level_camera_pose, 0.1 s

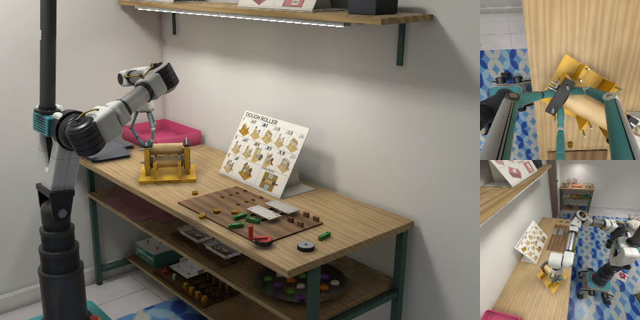R -406 709 2548, 1 100 0, 99 -1 10, 40, tips 0 -19 199, 25 17 200, -25 16 200. Base. Camera 1663, 0 29 96, 100 1 0
R398677887501600500599499510040t500500500i500500500m500500500 B500500500

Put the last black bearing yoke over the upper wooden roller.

R398677887501600500599499510039t500497499i500498500m500498500
